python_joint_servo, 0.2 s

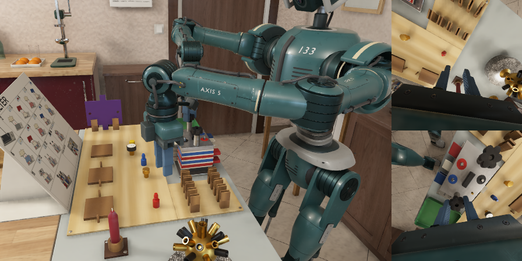R joints 102 42 -99 118 98 -85 131, 386 -136 140, 0 0 -100, 83 55 0, 31. L joints 91 22 -85 64 89 -96 -134, 577 143 149, -1 0 -100, -7 100 0, 31. Torso joints 464. Base. Camera 785 732 522, -40 -82 -41, -90 43 2
right.servo_j([1.776, 0.725, -1.720, 2.052, 1.703, -1.491, 2.295])
right.gripper.move(0.031)
left.servo_j([1.590, 0.388, -1.486, 1.124, 1.550, -1.669, -2.338])
left.gripper.move(0.031)
torso.move(0.464)
base.move(0.000, 0.000, 0.000)

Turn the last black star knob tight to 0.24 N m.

right.servo_j([1.794, 0.723, -1.740, 2.046, 1.711, -1.478, 2.663])
right.gripper.move(0.000)
left.servo_j([1.589, 0.386, -1.486, 1.122, 1.549, -1.669, -2.339])
